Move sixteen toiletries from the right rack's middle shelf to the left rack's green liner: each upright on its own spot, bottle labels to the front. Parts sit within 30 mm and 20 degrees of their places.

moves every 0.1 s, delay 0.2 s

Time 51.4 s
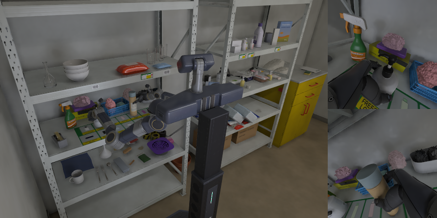C527 R440701670417550474471500596046t517518624i523579625m506579625r490543556l478542551e563692630 L374713629517568571597499478069t515495624i524412625m506410626r490457556l478458551e432691519

hold
R501499500500500500500 L501498500500500500500
hold
hold
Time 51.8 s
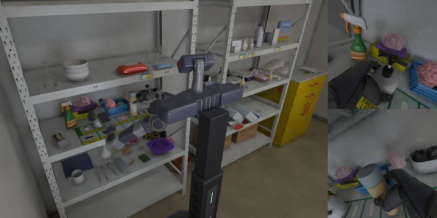C527 R440701670417550474471500596046t518518624i523579625m506579625r490543556l478542551e563692630 L375713628517568571597499478069t515495624i524412625m506410626r490457556l478458551e432691519

Rt502546481m499477493 L501499499
hold
R502498499 L502497499
hold
hold
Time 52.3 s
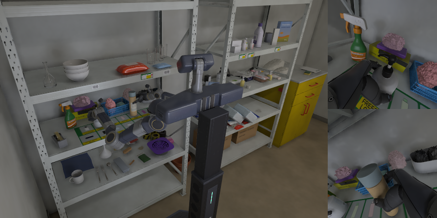C527 R440701670417550474471500596046t518518624i523579625m506579625r490543556l478542551e563692630 L374713629517568571597499478069t515495624i524412625m506410626r490457556l478458551e432691518

hold
R502499499t501536488i499481497m500482495 L502499500t503461493i498519499m500520497
Rt500513498i500494500m500494499 Lt501486500i499507500m500507500
Rt500499500i500501500m500501500 Lt500501500i500499500m500499500
Rt500498500i500502500m500502500 Lt500501500i500498500m500498500
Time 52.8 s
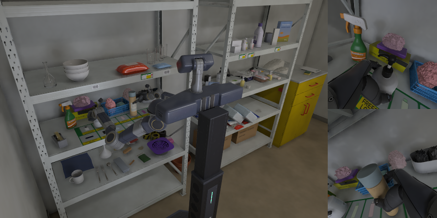C527 R440701670417550474471500596046t517518624i523579625m506579625r490543556l478542551e563692630 L374713629517568571598499478069t515495624i524412625m506410626r490457556l478458551e432691518

Rt501498500i500503500m500503500 Lt501502500i500496500m500496500
Rt501498500i500504500m500504500 Lt501502499i500495500m500495500
Rt499487499i500511500m500511500r500498504l501498504 Lt501511499i500488500m500489500r500502503l500501504
Rt498484499i500512500m500511500r500499503l500499503 Lt501515499i500487499m500487500r500501503l500501503
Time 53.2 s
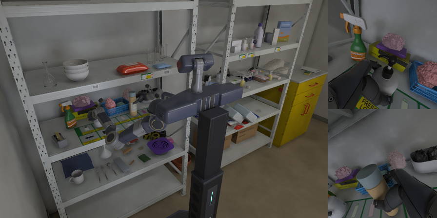C527 R440701670417550474471500596052t517514624i523582625m506581625r490543556l478542551e563692630 L374713629517568571597499478075t514499624i524410626m506409626r490457556l478458551e432691519

Rt498485499i500506500m500506500r500498507l501498506 Lt500509500i500493499m500492499r500502507l501502506
Rt498496500i500499500l500499503 Lt500500501i500501500m500499499r500500504l501500503
R503499500t499503501i500498500r500500504l500500503 L502498499m500503500r500500504l500500503
R507498501r500500502l500500502 L501497496t500496501m500503500r500500502l500500502
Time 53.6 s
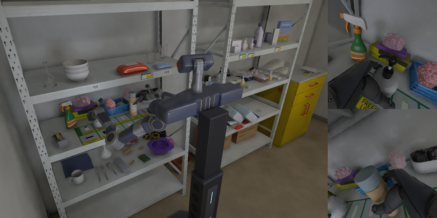C527 R440701670417550474471500596079t516499624i523594626m506592626r490541560l478540554e563692630 L374713629517568571597499478096t516513623i524396625m506395626r490459560l478460555e432691519

R512496502r500500502 L499495492r500500502
R518492504t500502500 L499491489
R523487504r500500502l501500501 L500487487r500501501l501500501
R530486503500500499500 L499484484r500501501
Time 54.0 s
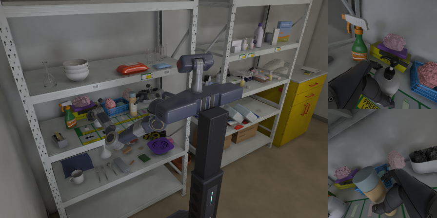C527 R443700671417550474471500596076t515501625i523592626m506592626r490541565l478540558e565693631 L374712627517568571598499478095t515508624i524399625m506398625r490459564l478460558e432691517

R535486500 L498482481
R541489494e531508499 L498481476499497500500r500500501
R546492488499501500500e535513495 L500481471498494499500
R548494483499502500500e535517489 L504484466497492499500e501498478
